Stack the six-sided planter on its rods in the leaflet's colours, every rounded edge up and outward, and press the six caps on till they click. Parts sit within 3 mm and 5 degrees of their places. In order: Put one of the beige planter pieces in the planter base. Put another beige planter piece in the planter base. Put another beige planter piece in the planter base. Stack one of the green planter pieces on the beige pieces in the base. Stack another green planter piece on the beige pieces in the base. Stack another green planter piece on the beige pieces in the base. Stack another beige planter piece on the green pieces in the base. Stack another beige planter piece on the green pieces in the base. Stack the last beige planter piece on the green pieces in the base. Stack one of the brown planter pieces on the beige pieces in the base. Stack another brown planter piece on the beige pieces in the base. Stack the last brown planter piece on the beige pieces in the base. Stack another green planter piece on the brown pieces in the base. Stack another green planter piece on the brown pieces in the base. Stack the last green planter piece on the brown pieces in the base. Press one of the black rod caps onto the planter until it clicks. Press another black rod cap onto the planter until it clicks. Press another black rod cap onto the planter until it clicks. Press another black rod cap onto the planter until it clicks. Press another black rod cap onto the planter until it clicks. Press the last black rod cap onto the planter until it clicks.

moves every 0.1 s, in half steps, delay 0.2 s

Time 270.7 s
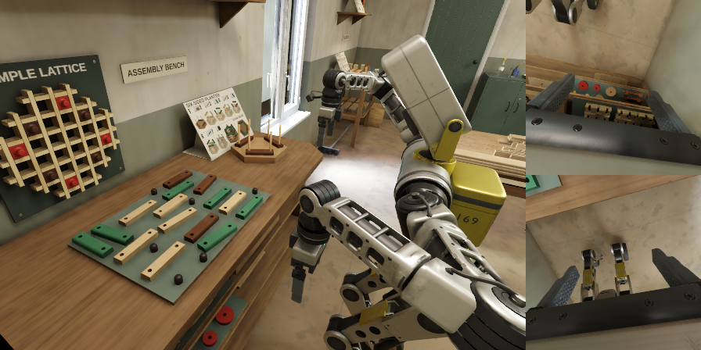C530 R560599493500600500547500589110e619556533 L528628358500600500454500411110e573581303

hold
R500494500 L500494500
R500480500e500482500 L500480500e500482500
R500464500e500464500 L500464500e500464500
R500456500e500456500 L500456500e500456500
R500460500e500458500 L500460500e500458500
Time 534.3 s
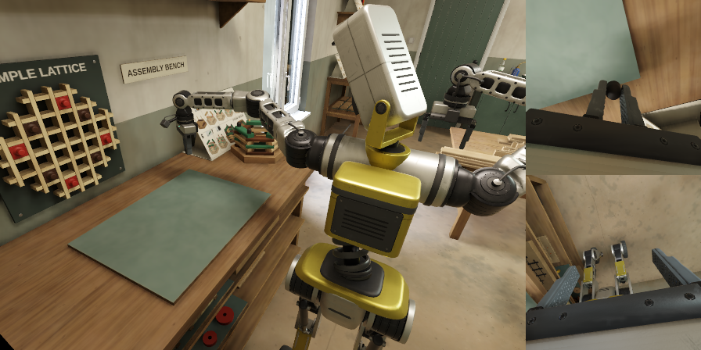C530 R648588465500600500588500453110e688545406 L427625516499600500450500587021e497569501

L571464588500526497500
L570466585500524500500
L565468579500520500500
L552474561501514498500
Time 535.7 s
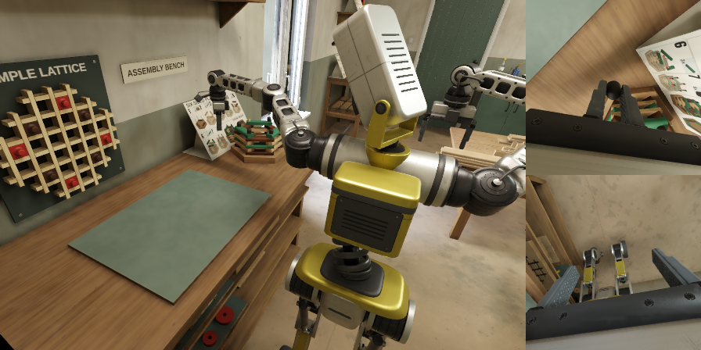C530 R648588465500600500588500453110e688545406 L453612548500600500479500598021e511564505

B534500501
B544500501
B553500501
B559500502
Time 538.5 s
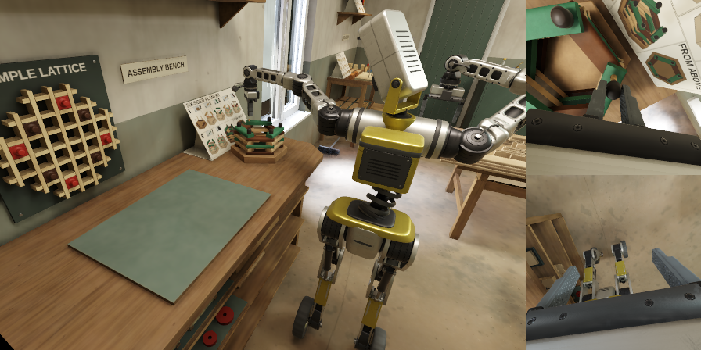C530 R682588533500600500589500454110e723545474 L484616612500600500478500598021e544566571

L500512500
L500512500
L500512500
hold
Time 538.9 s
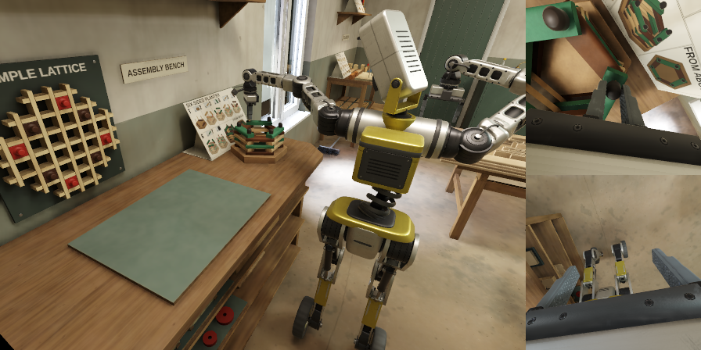C530 R682588533500600500589500454110e723545474 L484620611500600500478500598021e544568572

L500502500
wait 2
L500506500
L500512500
L500514500
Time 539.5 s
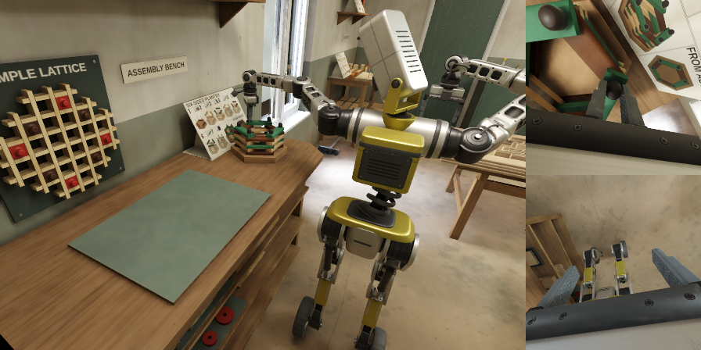C530 R682588533500600500589500454110e723545474 L484621611500600500478500598021e545568572

L500518500
hold
hold
L500516500
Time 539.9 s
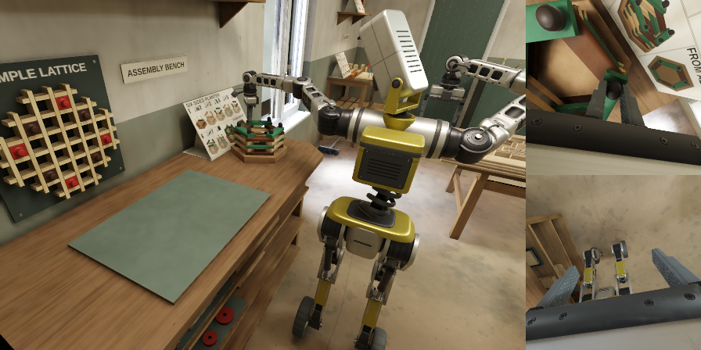C530 R683588533500600500589500454110e723545474 L484622612499600500478500598021e545569572

hold
L500514500
L500504500
L500496500
L500494500
hold
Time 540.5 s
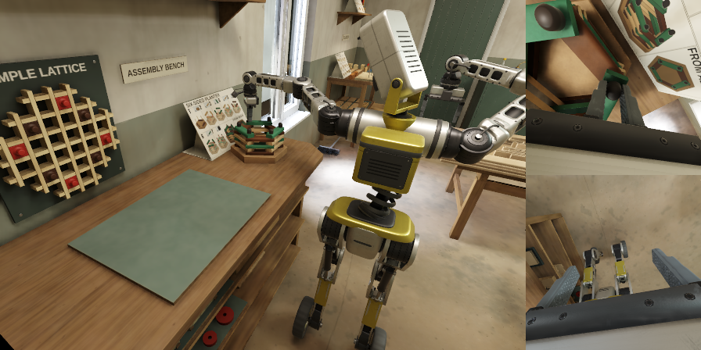C530 R682588533500600500589500454110e723545474 L484622612500600500478500598021e545569572

hold
L500496500500500500515
L500498500
L500500500
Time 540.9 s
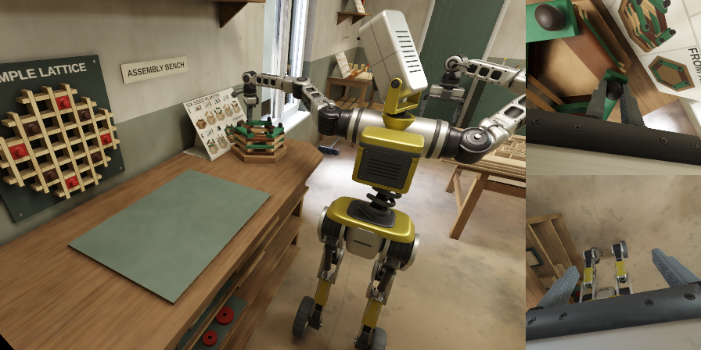C530 R682588533500600500589500454110e723545474 L484622612500600500478500598021e545569572

hold
hold
hold
hold
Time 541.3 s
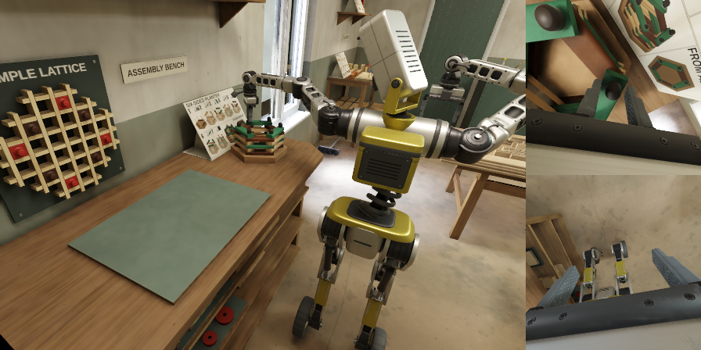C530 R682588533500600500589500454110e723545474 L484622612500600500478500598036e544569572

hold
L500468500
L501436496500500500540
L504420470500500500540
L506422438500500500540
L507448408500500500511
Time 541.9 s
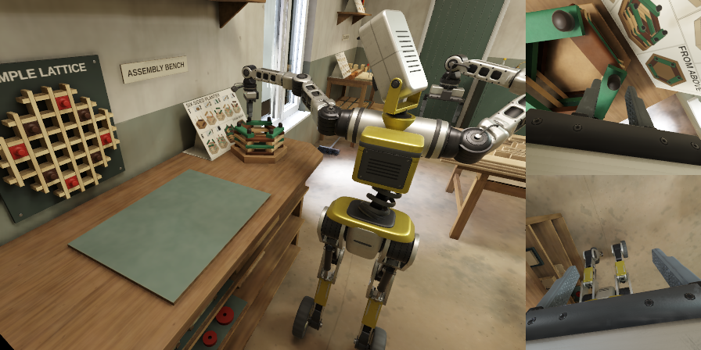C530 R682588533500600500589500454110e723545474 L484613610500600500478500598054e544566571

L509476387
L509490377
L510492372
L512492371
